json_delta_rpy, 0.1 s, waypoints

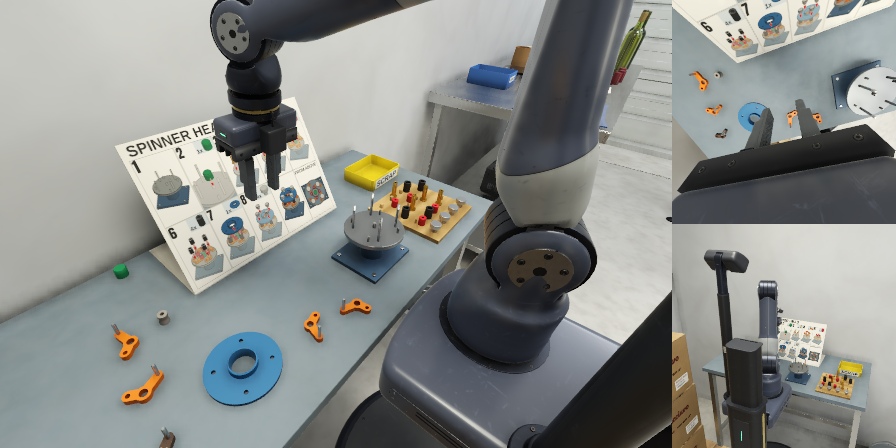R 431 138 1036, 7 -2 -100, -2 -100 1, 35. Base. Camera 43 424 1314, 51 -62 -60, -76 -65 3

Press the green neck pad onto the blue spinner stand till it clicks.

{"arm": {"position": {"x": 11.6, "y": 69.8, "z": -26.0}, "rotation": {"roll": 0.6, "pitch": -1.5, "yaw": -0.2}}, "base": {"forward": -0.1, "left": -0.1, "turn_left": 0.0}}
